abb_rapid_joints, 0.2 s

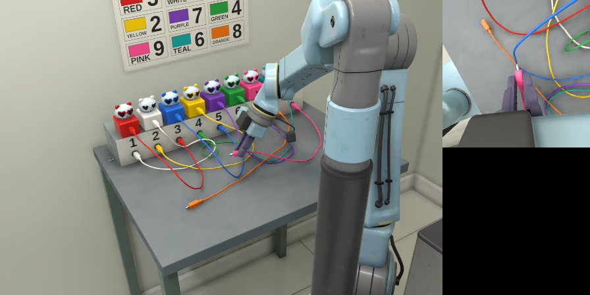R joints 49 11 42 119 12 61 -117, 457 12 92, 13 49 -86, 97 -26 0, 11. Torso joints 299. Base. Camera -337 468 666, 76 -39 -52, -48 -88 -5
MoveAbsJ [49.0,11.5,41.7,118.8,12.2,61.3,-117.4], vmax, fine, tool0;
g_MoveTo 10.8;
Set_torso [299.3];
Set_base [0.0,0.0,0.0];

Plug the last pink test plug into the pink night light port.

MoveAbsJ [49.0,11.3,38.0,115.1,12.8,59.7,-108.0], vmax, fine, tool0;
g_MoveTo 0.0;
